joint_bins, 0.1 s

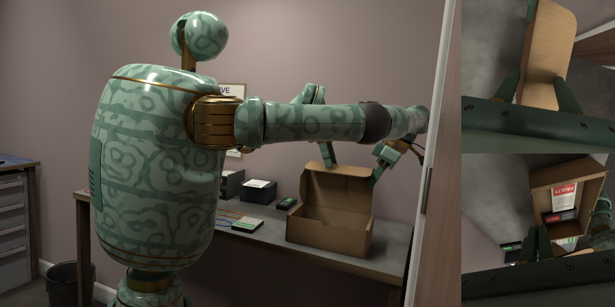R joints 103 24 -93 51 -100 115 -140, 597 -168 176, -25 34 -91, -78 -62 -1, 4. L joints 78 -3 -49 86 105 -130 -115, 511 -91 223, 14 -37 -92, -79 -60 12, 56. Torso joints 275. Base. Camera -212 -918 410, 42 89 -16, 91 -42 5

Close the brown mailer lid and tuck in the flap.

128 128 128 128 128 128 128 0 126 129 128 128 126 131 126 130 129 128 128 128
